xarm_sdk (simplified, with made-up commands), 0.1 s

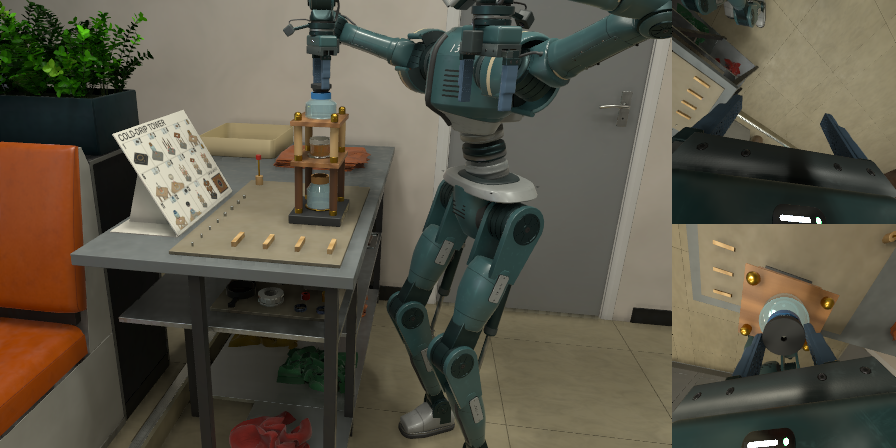R 384 -179 382, 0 0 -100, 1 -100 0, 54. L 290 420 413, 0 0 -100, 0 100 0, 110. Base. Camera 877 1257 534, -33 -88 -34, -94 35 2
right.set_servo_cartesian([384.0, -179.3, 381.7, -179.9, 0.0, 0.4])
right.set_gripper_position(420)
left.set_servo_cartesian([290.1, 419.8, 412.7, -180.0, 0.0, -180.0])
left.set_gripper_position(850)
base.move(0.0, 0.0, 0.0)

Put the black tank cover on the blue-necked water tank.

right.set_servo_cartesian([383.7, -179.6, 376.8, -179.9, 0.0, 0.4])
right.set_gripper_position(343)
base.move(0.0, 0.1, 0.0)
